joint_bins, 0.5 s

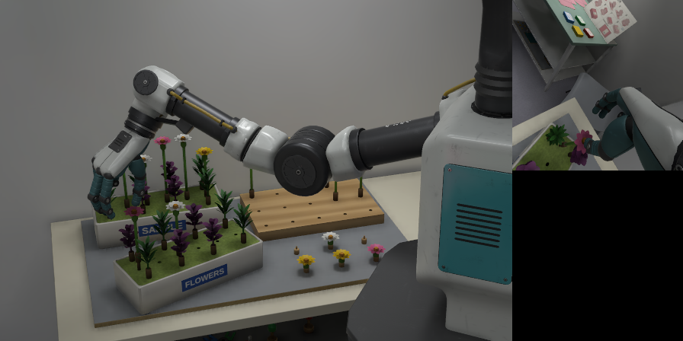R joints 63 -4 52 31 -93 -58, 664 -98 226, 5 -1 -100, 39 92 1, 43, tips 15 17 124, 23 76 125, 6 76 125, -10 40 66, -22 39 60. Torso joints 376. Base. Camera -162 1010 989, 40 -80 -46, -90 -44 -2

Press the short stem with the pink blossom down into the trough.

129 128 114 128 140 121 115 128 128 128 128 128 128 128 128 128 128 128 128 128 128 128 128 128 128 128
